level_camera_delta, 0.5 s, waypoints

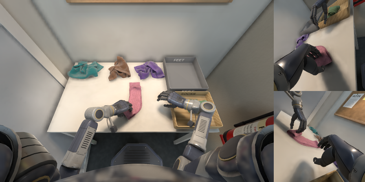R 159 626 306, -50 82 29, -71 -57 42, 45, tips 15 16 124, 21 77 125, 4 77 125, -12 77 121, -28 79 109. L -67 670 254, 13 99 10, -78 16 -60, 38, tips 15 -20 124, 21 -73 126, 4 -73 125, -13 -74 122, -28 -76 109. Base. Head 0 58. Camera 1508, 0 85 53, 100 0 0

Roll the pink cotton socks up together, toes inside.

R500500500500500500501t500500500i499500501m500500500r500500500l500500500 L502519501500500500500t500500500i500500500m500500500l501500500 B500500500
